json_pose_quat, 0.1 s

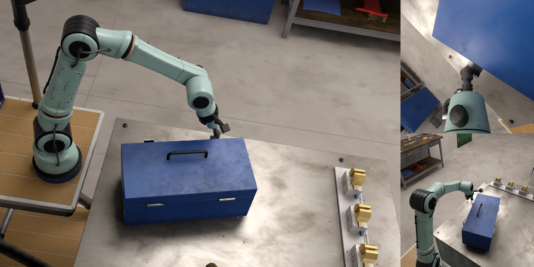R 810 -31 157, 42 2 -91, -53 -81 -26, 40. Camera 697 -1018 1326, 4 64 -77, 99 10 13
{"arm": {"position": [0.810, -0.031, 0.157], "rotation": [0.075, -0.929, 0.300, -0.201], "gripper": 0.040}}

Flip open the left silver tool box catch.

{"arm": {"position": [0.804, -0.009, 0.145]}}
